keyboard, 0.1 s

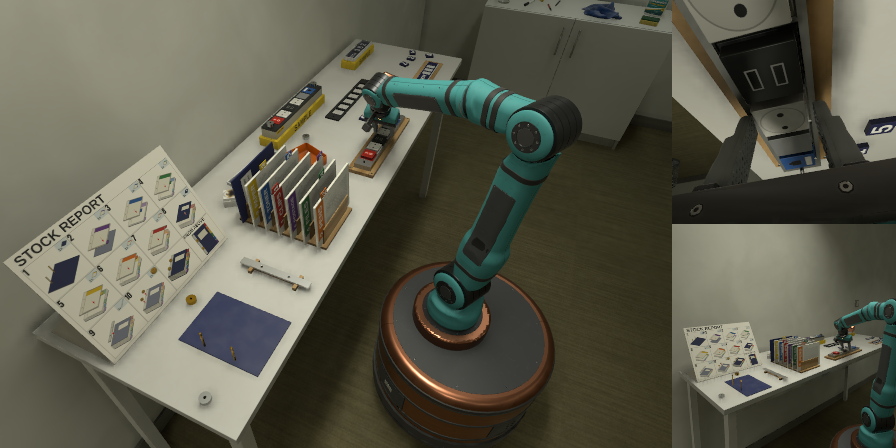R 179 828 1326, 18 89 41, -91 0 41, 50. Camera 873, 1 70 72, 100 -1 0

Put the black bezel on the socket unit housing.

> r4
